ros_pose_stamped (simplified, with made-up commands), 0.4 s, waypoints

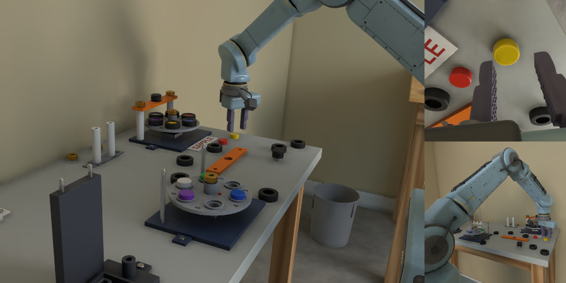R 638 -170 34, 0 -1 -100, -47 -88 0, 34. Base. Camera 224 867 367, 39 -86 -32, -90 -43 5
pose: {position: {x: 0.6381, y: -0.1695, z: 0.0341}, orientation: {x: 0.970, y: -0.245, z: 0.003, w: 0.003}}
gripper: {position: 0.0336}
base: {forward: 0.0000, left: 0.0000, turn_left: 0.000}

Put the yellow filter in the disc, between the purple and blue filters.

pose: {position: {x: 0.6407, y: -0.1666, z: 0.0199}, orientation: {x: 0.970, y: -0.242, z: 0.003, w: 0.002}}
base: {forward: 0.0003, left: -0.0001, turn_left: 0.000}
